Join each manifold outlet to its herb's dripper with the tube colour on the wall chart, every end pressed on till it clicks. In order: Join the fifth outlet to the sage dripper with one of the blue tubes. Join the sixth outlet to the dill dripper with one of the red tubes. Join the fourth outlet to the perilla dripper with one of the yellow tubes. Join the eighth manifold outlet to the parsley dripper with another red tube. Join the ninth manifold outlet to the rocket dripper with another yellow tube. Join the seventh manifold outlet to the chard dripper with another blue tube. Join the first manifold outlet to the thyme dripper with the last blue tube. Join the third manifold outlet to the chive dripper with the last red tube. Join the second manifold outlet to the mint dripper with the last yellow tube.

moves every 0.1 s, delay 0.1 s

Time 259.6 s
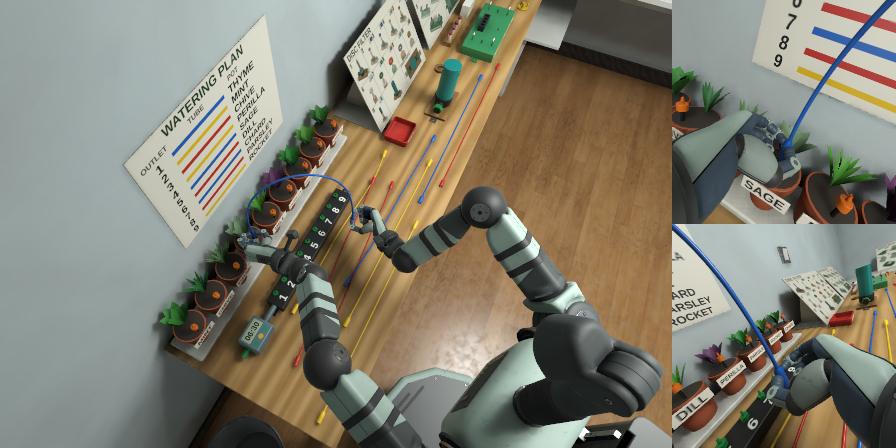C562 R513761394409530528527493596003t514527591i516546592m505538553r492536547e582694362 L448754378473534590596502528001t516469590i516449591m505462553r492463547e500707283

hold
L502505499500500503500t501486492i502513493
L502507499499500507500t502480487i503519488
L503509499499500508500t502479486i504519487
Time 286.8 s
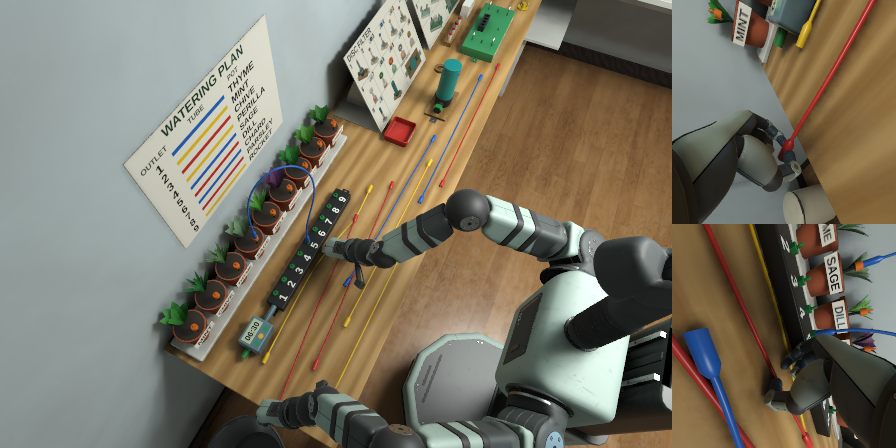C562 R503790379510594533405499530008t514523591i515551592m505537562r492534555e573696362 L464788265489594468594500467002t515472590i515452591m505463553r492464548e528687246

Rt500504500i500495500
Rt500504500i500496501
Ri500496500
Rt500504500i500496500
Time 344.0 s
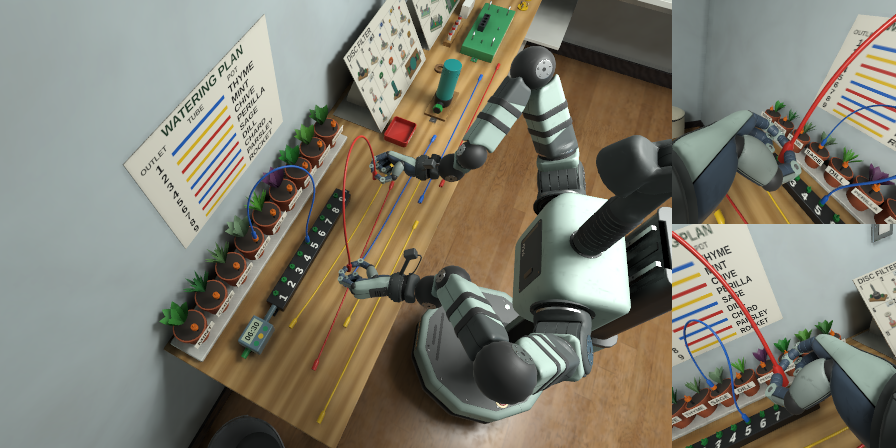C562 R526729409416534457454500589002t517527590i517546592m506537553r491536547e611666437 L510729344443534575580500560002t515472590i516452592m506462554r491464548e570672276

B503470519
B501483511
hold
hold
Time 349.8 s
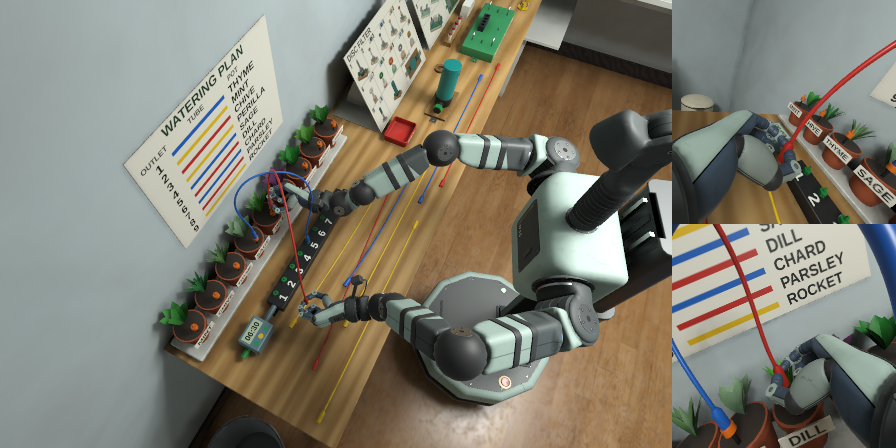C562 R456750398413524458454487588001t516528591i515546592m506537553r491536547e569712416 L482761334426531560563498578001t515472590i516453592m506462553r491463547e560694287

hold
hold
hold
hold
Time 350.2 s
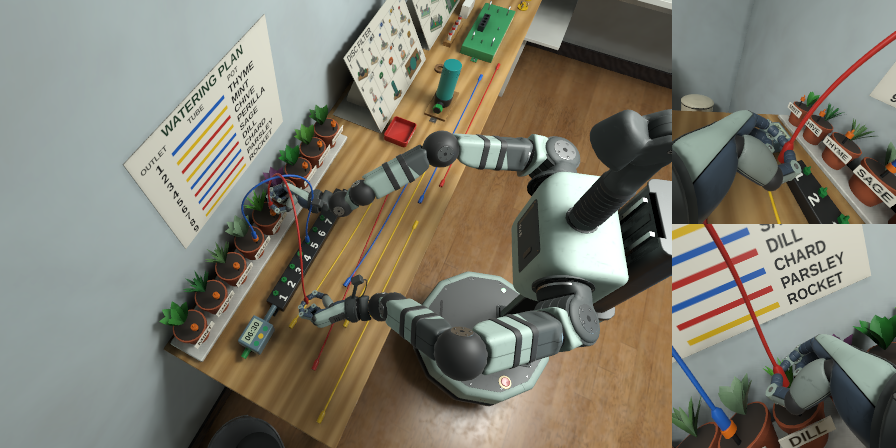C562 R456750398412524458454488588001t516528591i515546592m506537553r491536547e569712416 L482761334426531560563498578001t515472590i516453592m506462553r491463547e560694287

hold
R502501501
R502504501
R502505501
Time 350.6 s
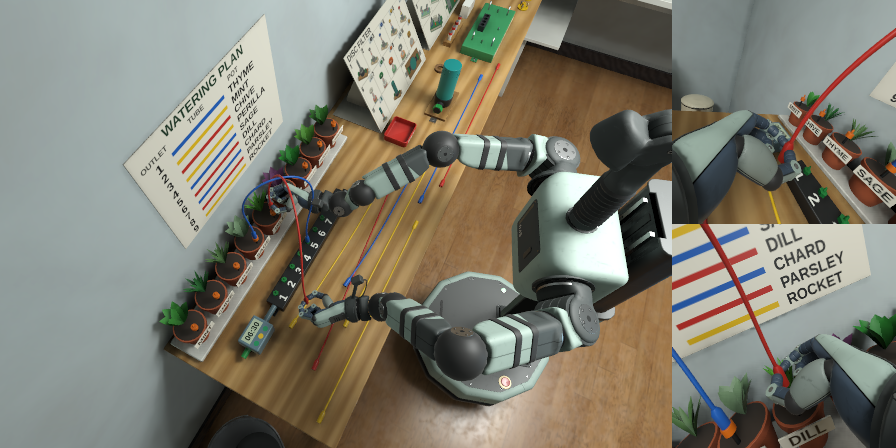C562 R456751398412524458454488588001t516528591i515546592m506537553r491536547e569712416 L482761334426531560563498578001t515472590i516453592m506462553r491463547e560694287

R502504501
R502503501499500500500
R502504501t499517490
R502504501498501500500
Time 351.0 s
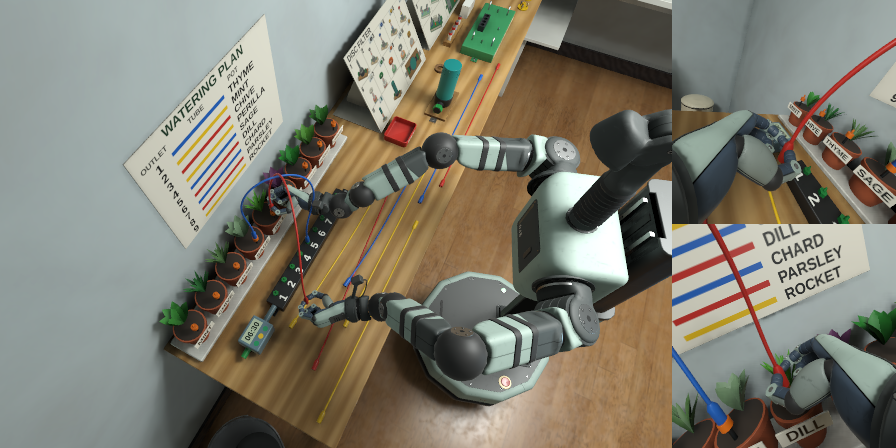C562 R456753398412524458454488588001t516528591i516546592m506537553r491536547e569713415 L482761334426531560563498578001t515472590i516453592m506462553r491463547e560694287

R502505501
R502504501499500499500
hold
hold
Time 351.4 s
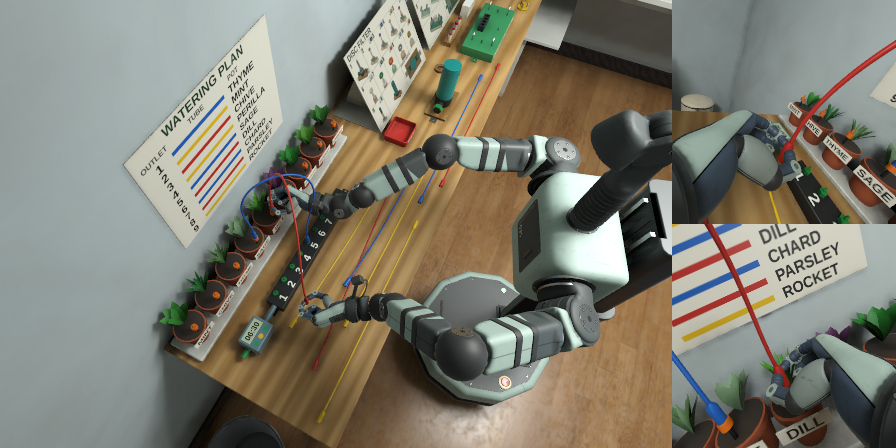C562 R456753398412523458455490589001t516528591i516546592m506537553r491536547e569714415 L482761334426531560562498578001t515472590i516453592m506462553r491463547e559694287

R502505501501500500500t500519487i504482487
R502507501502500501500t501522484i505480484
R502509501503500500500t501523484i505479484
R502511501503500500500
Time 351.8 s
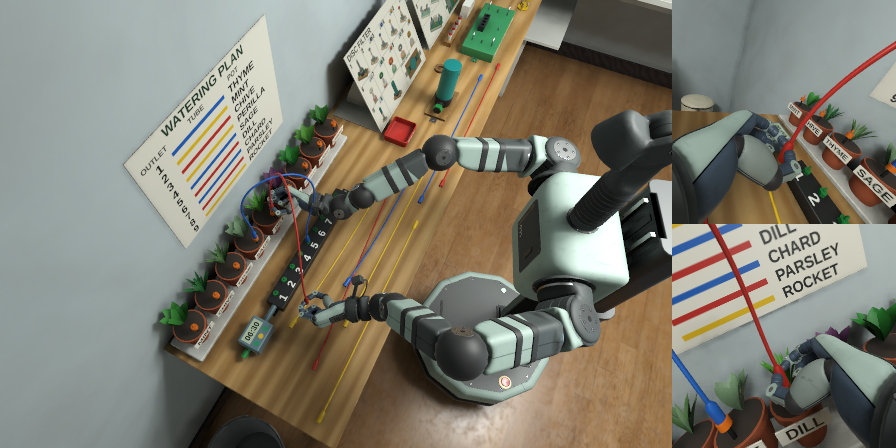C562 R456754398412522459455488589001t516528591i516546592m506537553r491536547e569715415 L482761334426531560563498578001t515472590i516453592m506462553r491463547e559694287

R502513501
R502515501
R502515500
R502515500
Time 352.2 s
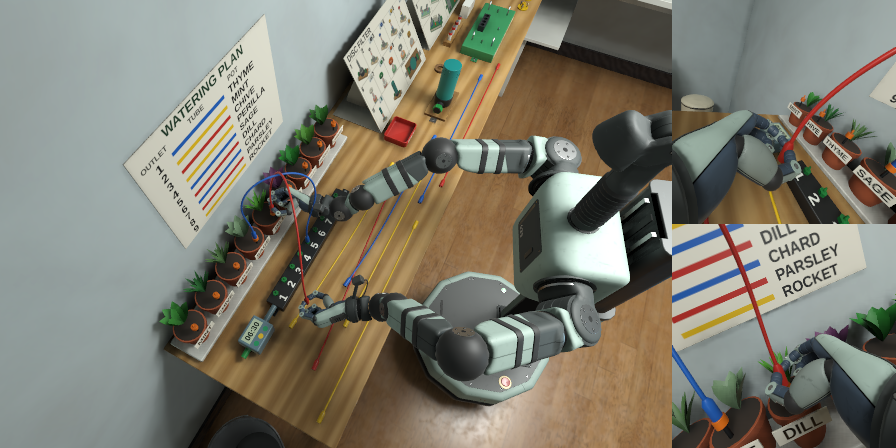C562 R456756398411522459456486588001t518528591i516546592m506537553r491536547e569717414 L483761334426531560562498578001t515472590i516453592m506462553r491463547e559694287

L500499501
Rt500522485i505479483
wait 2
R502509501
R502506501
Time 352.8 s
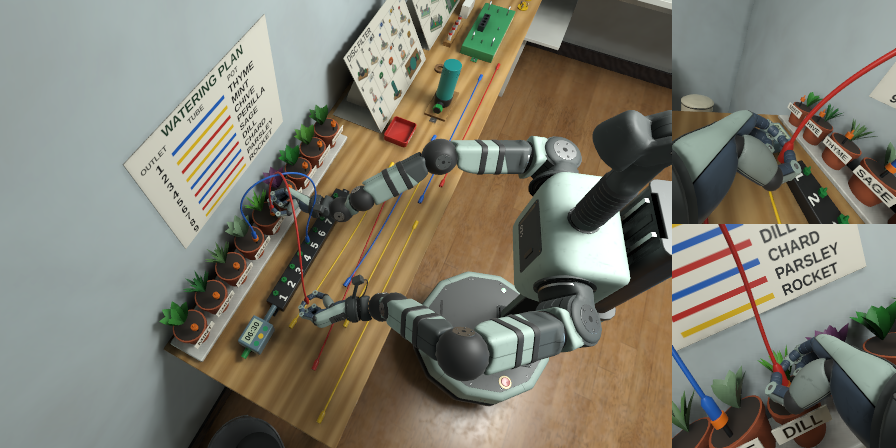C562 R456756398411522459456485588001t518528591i516546592m506537553r491536547e569718414 L483761334426531560563498578001t515472590i516453592m506462553r491463547e559694287

R502503501
R502500501
R502498501
R502497501
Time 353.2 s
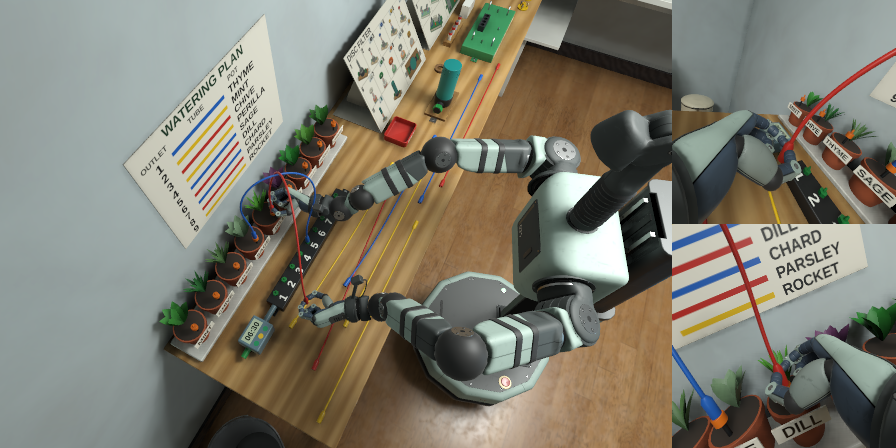C562 R456756398412524459455486588001t518528591i516546592m506537553r491536547e569716415 L482761334426531560563498578001t515472590i516453592m506462553r491463547e559694287

R502496501
hold
hold
R502498501t500512493i502488492
R502499501t501500500i500499500
